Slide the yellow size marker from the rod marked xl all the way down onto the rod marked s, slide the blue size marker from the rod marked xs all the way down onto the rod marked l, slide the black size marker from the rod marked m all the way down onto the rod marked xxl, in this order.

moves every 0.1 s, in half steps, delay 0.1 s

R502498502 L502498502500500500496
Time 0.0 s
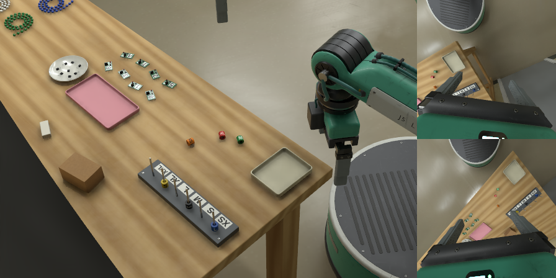C546 R488692524500600500511500401110e511648615 L536714438501600500510500400110e609672383

L491500507500504500500
L475506514500508500492
L452514522500516500500
L430520531500524500491
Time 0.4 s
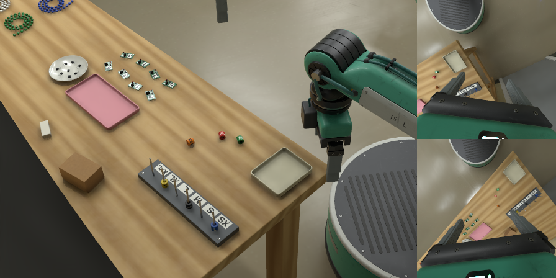C546 R488691524500600500511500401110e511648615 L530715440501600500504500400098e602671384

L414524538500528502500
L410524542500528502491
R504498503 L408524541500530502500e403500532
L408524541500530502491e404498539
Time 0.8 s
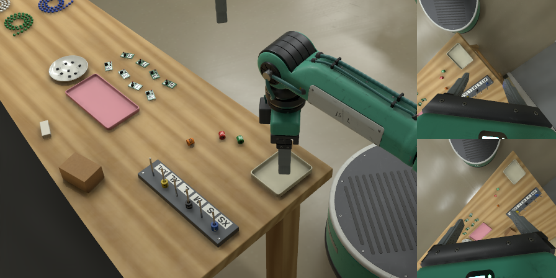C546 R488692524500600500511500401110e511648615 L511721448501600500483500401080e583671389

L408526541500530502500e408498543
L408526539500530502491
L406524539500530502500
L408524541500530502491
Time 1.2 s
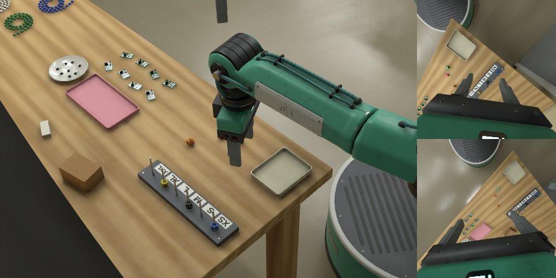C546 R488692524500600500511500401110e511648615 L491727457501600500462500408062e564672399

L408526541500532502500
L408526539500532502489
L411530538500532502500
L415536536500534502494e434514568
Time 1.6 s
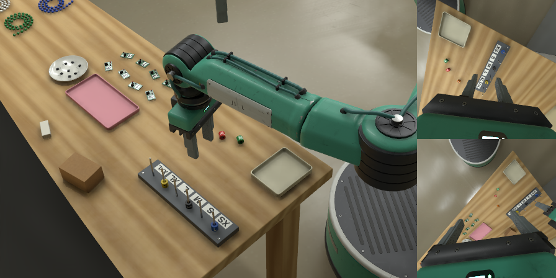C546 R488692524500600500511500401110e511648614 L472734465501600500441501419042e548675412

L423542534502532502500
L430548531501526504500
L443558525499516504500
L458564519
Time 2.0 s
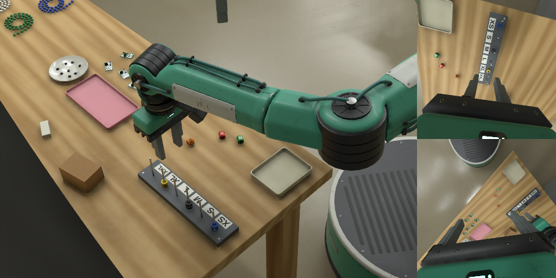C546 R488692524500600500511500401110e511648615 L457745471501600500427501432036e537680425

L476556510
L491536505
L500516502
hold
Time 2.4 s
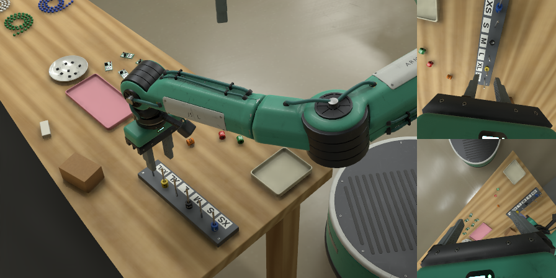C546 R488692524500600500511500401110e511648615 L453754473500600500427500432036e535685429

L502498500
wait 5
L504494503
hold
hold
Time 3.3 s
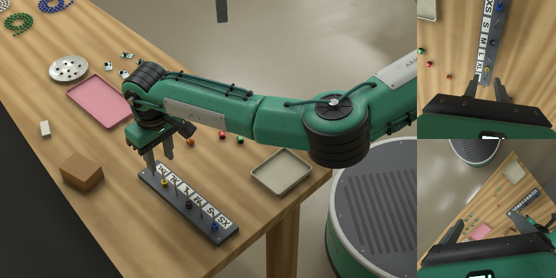C546 R488692524500600500511500401110e511648615 L454753473500600500427500432036e535685429

hold
L502512500
L502528498e494510509
L504546499
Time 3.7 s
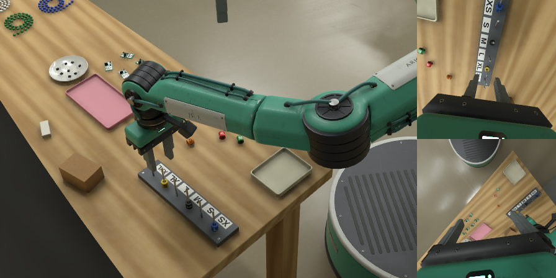C546 R488692524500600500511500401110e511648615 L454755473500600500427500432036e535686429

L502554500
L504556501
L502550500500502500500
L504536503
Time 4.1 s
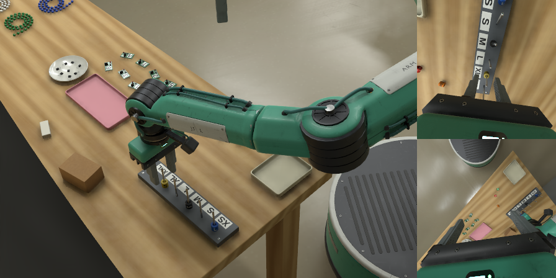C546 R488691524500600500511500401110e511648615 L454767472500600500427500432036e535692431

L502518502500500500500
L502506500
hold
hold
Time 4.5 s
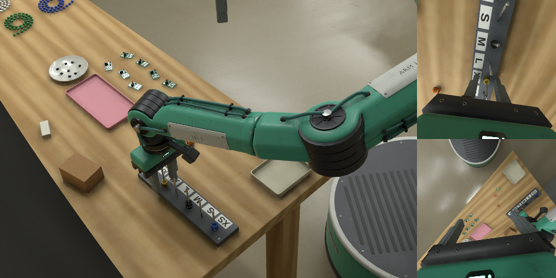C546 R488692524500600500511500401110e511648615 L454771472500600500426500432036e535693431

hold
hold
L502496502500500500464
hold
hold
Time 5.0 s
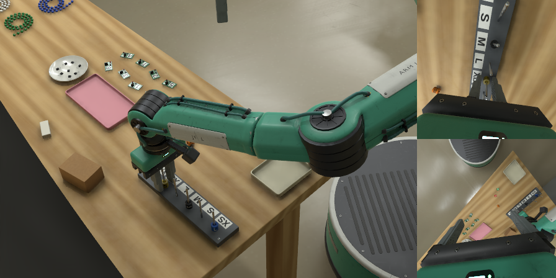C546 R488692524500600500511500401110e511648615 L454771472500600500426500432014e535693431

hold
L502490500
L502476500
L504458501
L504438503e499470496
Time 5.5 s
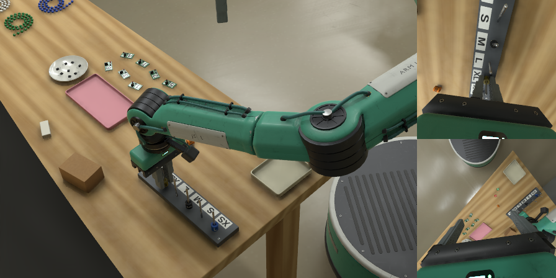C546 R488692524500600500511500401110e511648615 L454768472500600500426500432014e535691430

L502428502e496462497
L502428502
L509438493
L521450481
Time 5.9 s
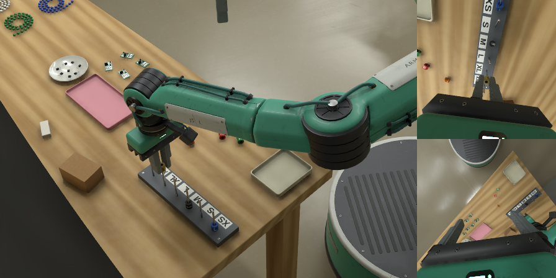C546 R488692524500600500511500401110e511648615 L454754472500600500426500432014e536684428

L537470464
L551486448
L561494437
L564496434e557496439
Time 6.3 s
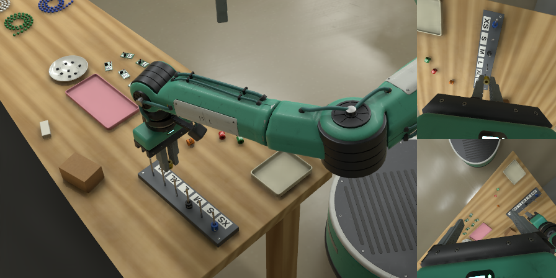C546 R488692524500600500511500401110e511648615 L462749463500600500426500432014e545682416

L559502441e549492449
L546512453
L532518469
L516516487
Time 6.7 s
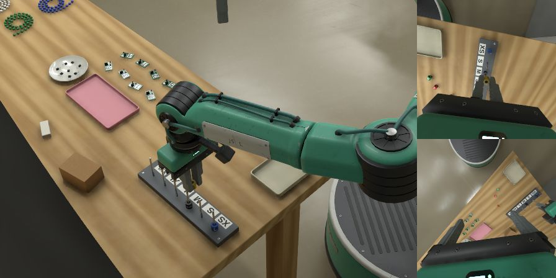C546 R488692524500600500511500401110e511648615 L473750451500600500426500432014e555682406

L507514497
hold
hold
hold
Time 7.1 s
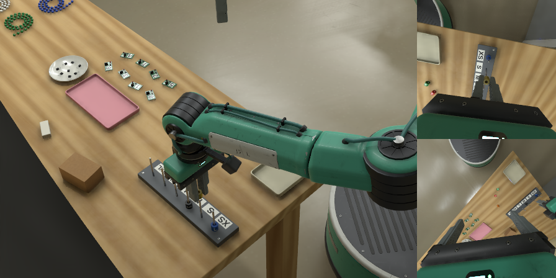C546 R488692524500600500511500401110e511648615 L474753450501600500426501432014e555682406

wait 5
L501498504
hold
hold
hold
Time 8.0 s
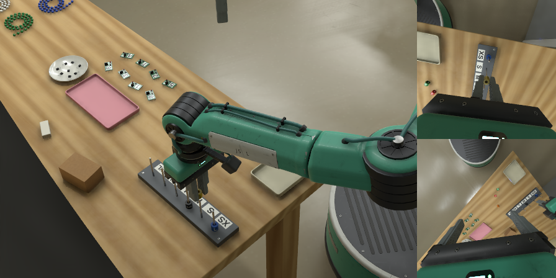C546 R488692524500600500511500401110e511648615 L474753450501600500426501432014e555682406

L502504502
L501510504
L501514504
L502514502
L502514500
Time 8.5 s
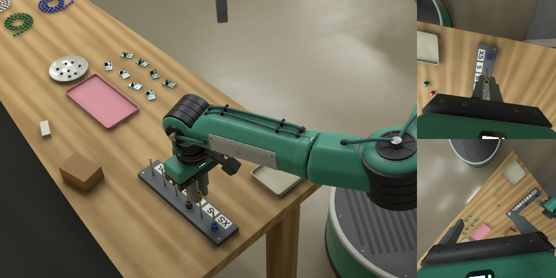C546 R488692524500600500511500401110e511648615 L474756451501600500426501432014e555684406

L504518503
L502530502
L502544502
L502548502
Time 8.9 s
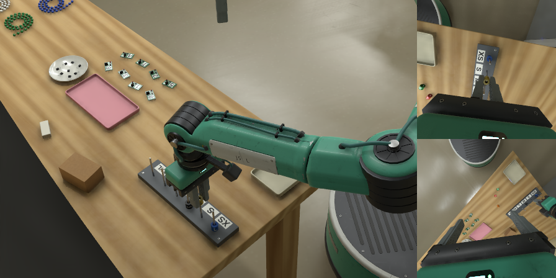C546 R488691524500600500511500401110e511648615 L474761451501600500426501432014e554687407

L502544502
L502532502
L502520502
L502508502
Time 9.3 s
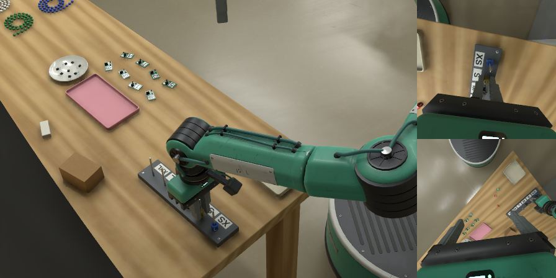C546 R488692524500600500511500401110e511648615 L474770451501600500426501432014e554691408

hold
hold
L502498500500500500522
hold
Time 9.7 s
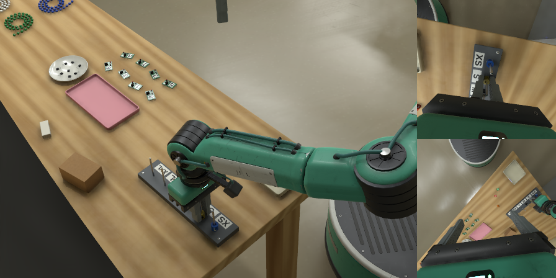C546 R488692524500600500511500401110e511648615 L474771451500600500426501432015e554691408

hold
hold
L502494502
L504484501e500490500
L509474493e501484496
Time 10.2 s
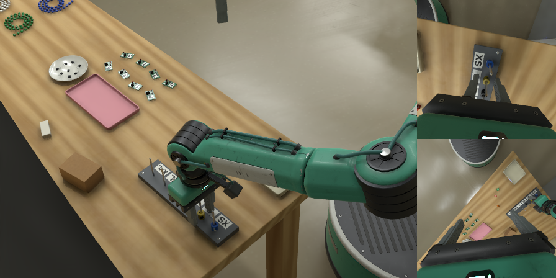C546 R488692524500600500511500401110e511648615 L474771451501600500426501432036e554690408

L521474481
L533486471
L532502469
L524518478
